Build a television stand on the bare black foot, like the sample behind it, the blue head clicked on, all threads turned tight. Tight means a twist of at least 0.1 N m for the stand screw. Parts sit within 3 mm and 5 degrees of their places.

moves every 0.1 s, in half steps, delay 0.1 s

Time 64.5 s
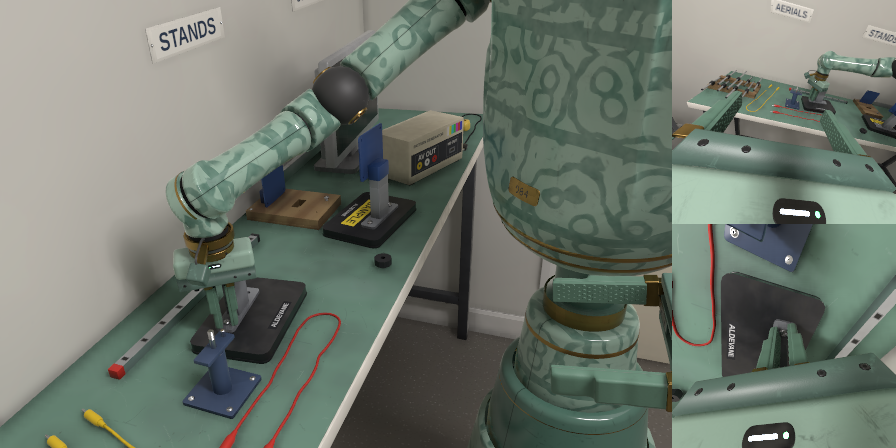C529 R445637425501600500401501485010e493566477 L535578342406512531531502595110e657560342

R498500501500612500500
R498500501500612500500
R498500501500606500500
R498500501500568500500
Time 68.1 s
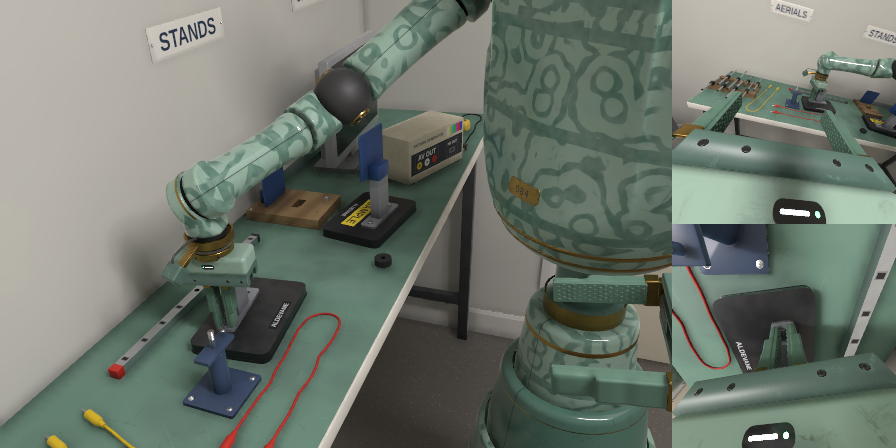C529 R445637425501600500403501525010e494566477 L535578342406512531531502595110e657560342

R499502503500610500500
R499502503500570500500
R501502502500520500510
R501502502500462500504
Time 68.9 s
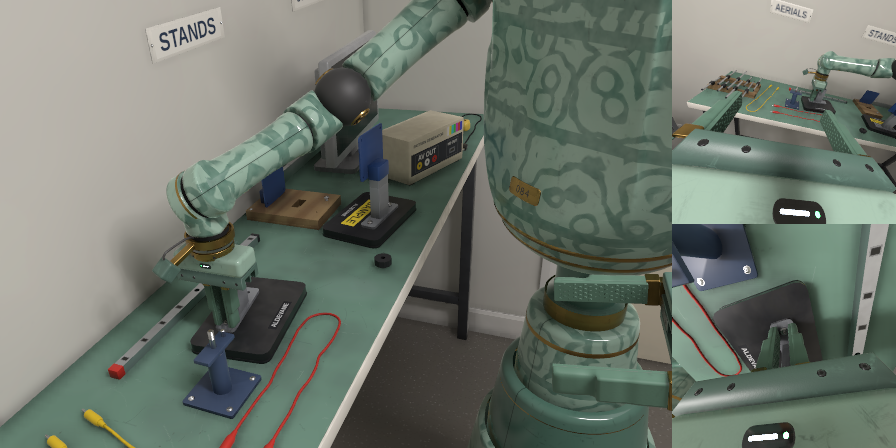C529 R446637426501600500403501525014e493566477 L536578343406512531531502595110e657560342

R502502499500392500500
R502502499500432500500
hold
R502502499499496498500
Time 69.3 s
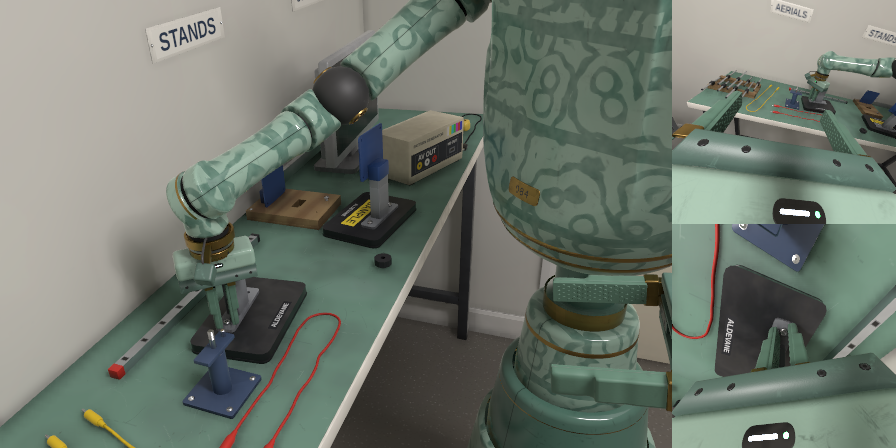C529 R445637426501600500406501466014e493566477 L535578342406512531531502595110e657560342

hold
R502502499500500500500
hold
R503502498500508500487
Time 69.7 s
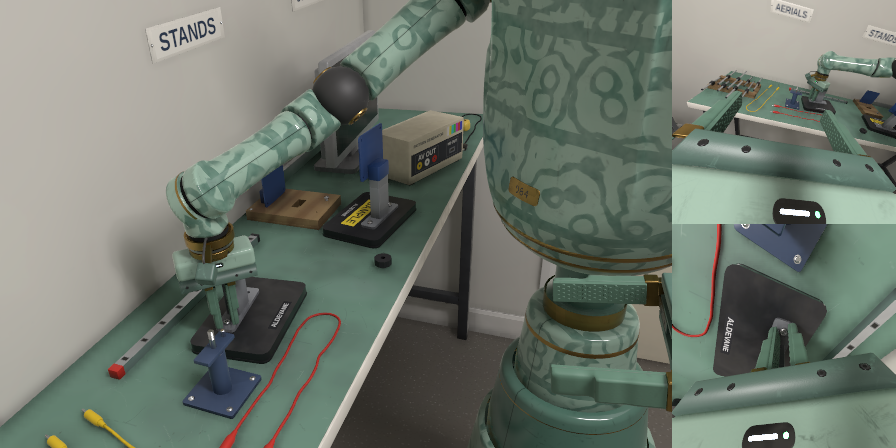C529 R445637426501600500407501464014e493566478 L535578342406512531531502595110e657560342

R501500497500548500500
R501498497500590500500
R500498500500610500500e499498498
R498498501500608500500
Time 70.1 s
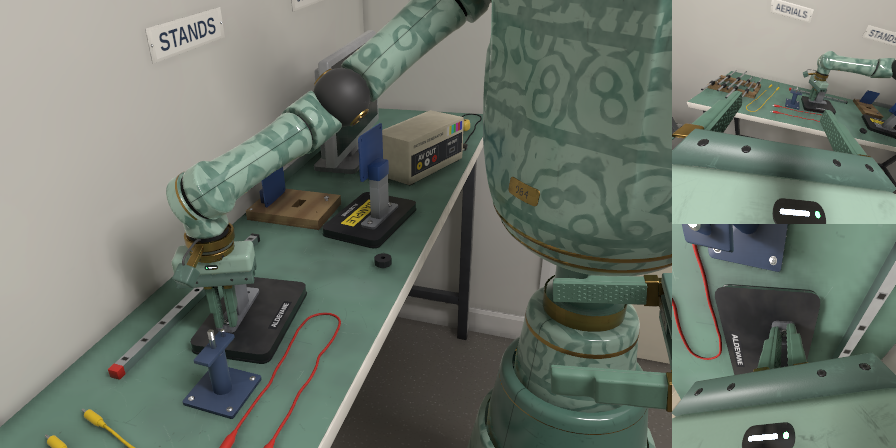C529 R445637425501600500400501506010e493566477 L535578342406512531531502595110e657560342

R500498500500490500500
hold
hold
hold
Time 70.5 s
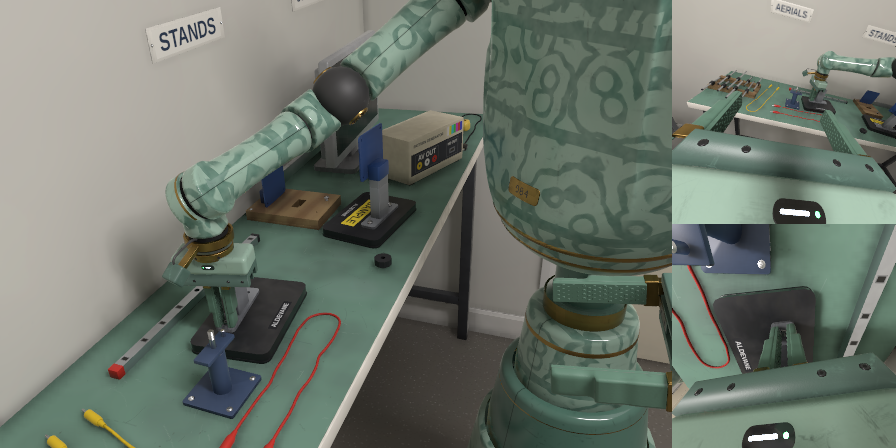C529 R445637425501600500401501512010e493566477 L535578342406512531531502595110e657560342

hold
R501500502500488500510
R501500502498468501505
R503500501497440499500
R503500501499422498500
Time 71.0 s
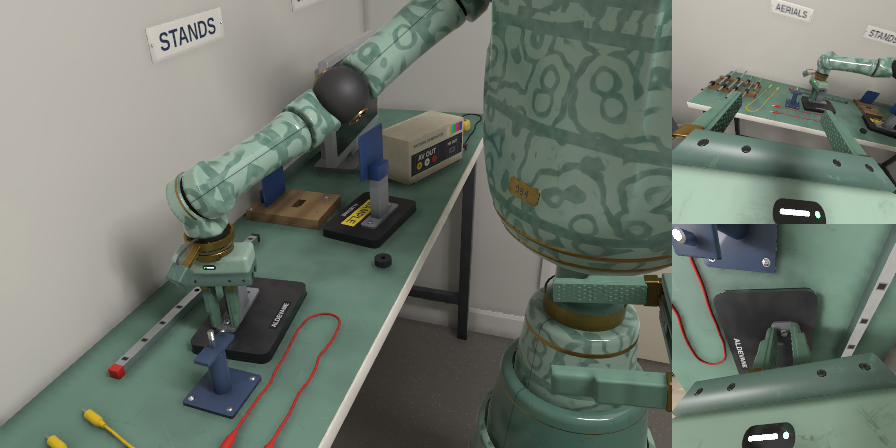C529 R445637425500600500400500501018e493566477 L535578342406512531531502595110e657560342

R500500500500444500500
R500500500500484500486
R500500500500542500500
R500500500500590500500
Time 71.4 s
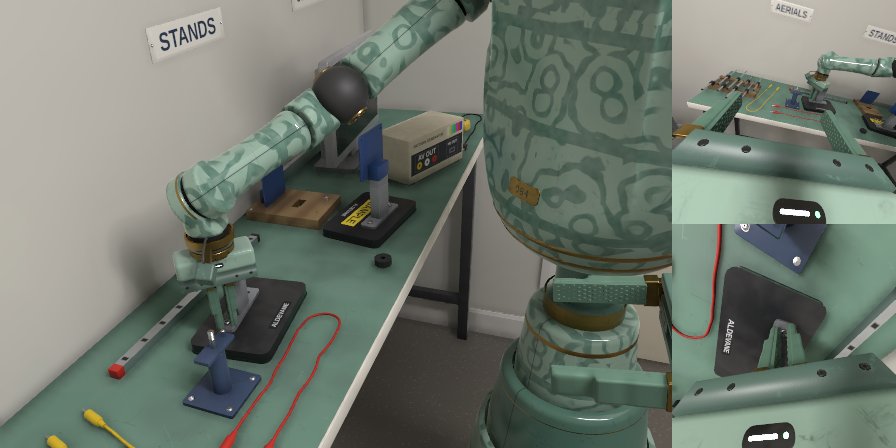C529 R446637425501600499406501466010e493565478 L535578342406512531531502595110e657560342

R500500500500610500500
R498500501500614500500
R498500501502614499500
R499500503502606499500
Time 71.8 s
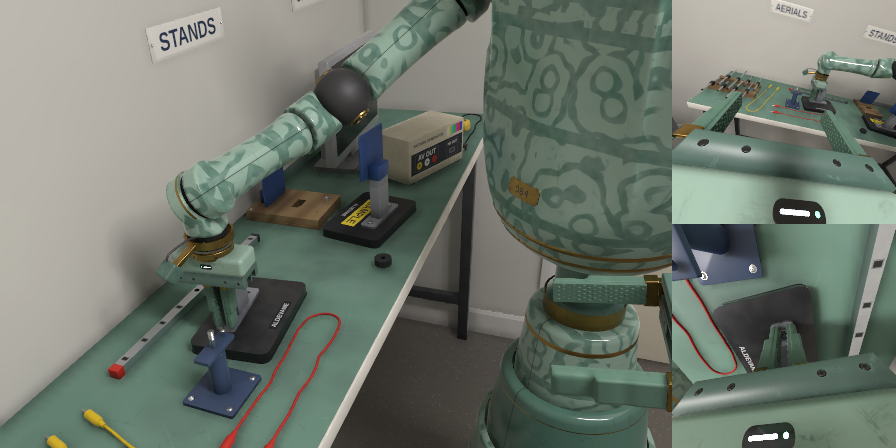C529 R445637425500600499407501536010e494566477 L535578342406512531531502595110e657560342

R499500503500568500500
R500500500500520500510
R500500500500460500504
R502500499500412500500
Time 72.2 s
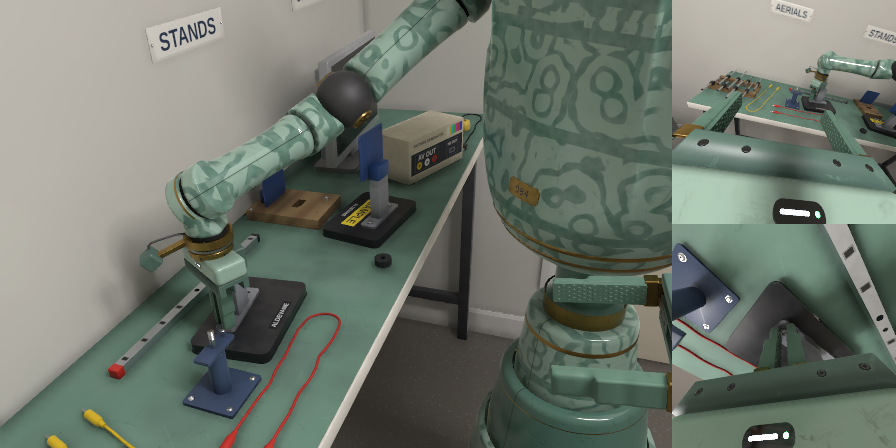C529 R445637425501600500435501576009e494567476 L535578342406512531531502595110e657560342

R502500499498388501500
R502500499498386501500
R503500501500386500500
R503500501500394500500
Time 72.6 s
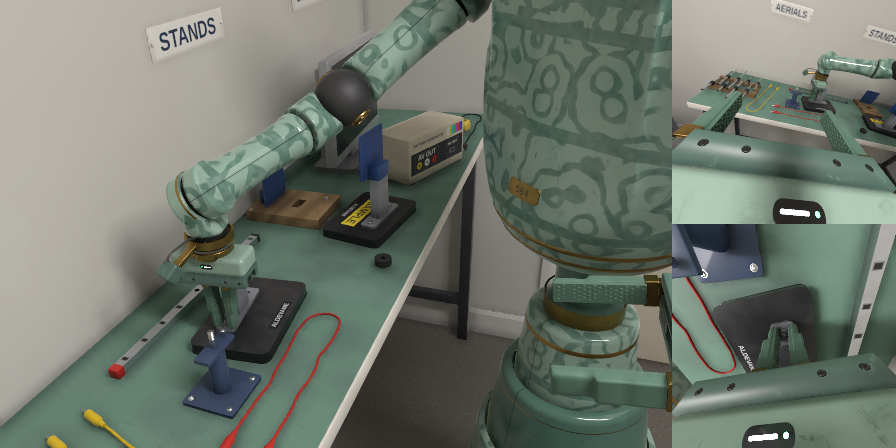C529 R445637425500600499403501524013e494567477 L535578342406512531531502595110e657560342

R500500500500432500500
R500500500500482500487
R499500498500542500500
R500500500500588500500e499498498
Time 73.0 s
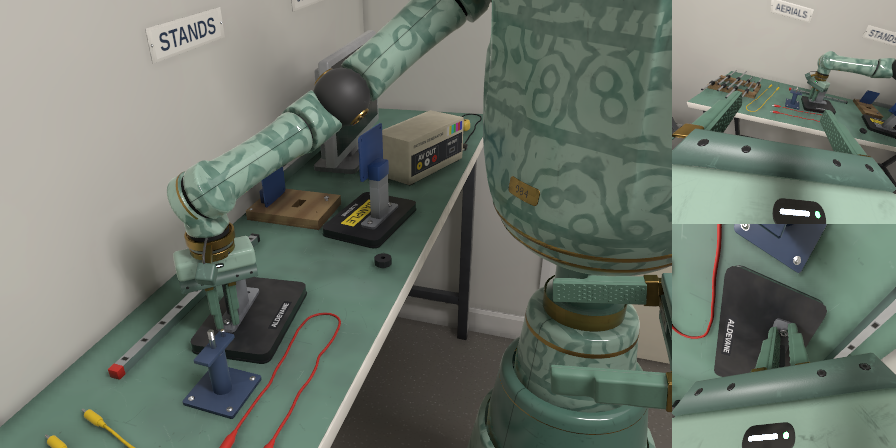C529 R446637425501600500406500466010e493566478 L535578342406512531531502595110e657560342

R500500500500612500500
R498500501500614500500
R498500501500614500500
R498500501500608500500
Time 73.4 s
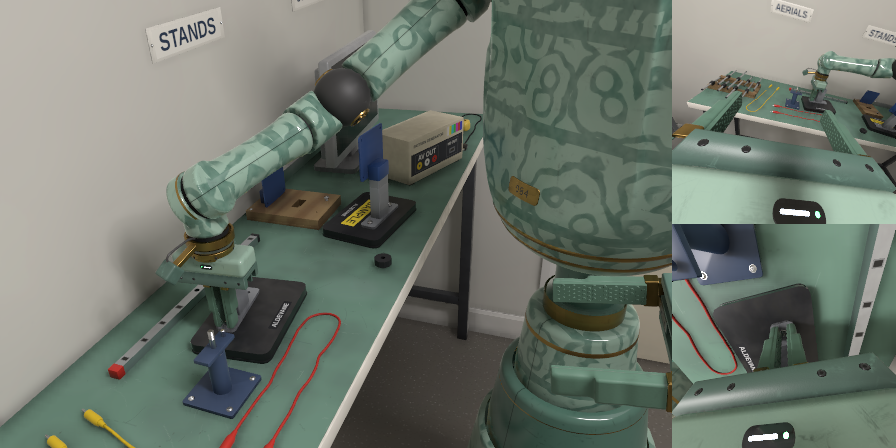C529 R445637425501600500404501526010e494566477 L535578342406512531531502595110e657560342

R499500503500570500500
R501500502500526500510
R501500502500504500504
R499500503500494500500
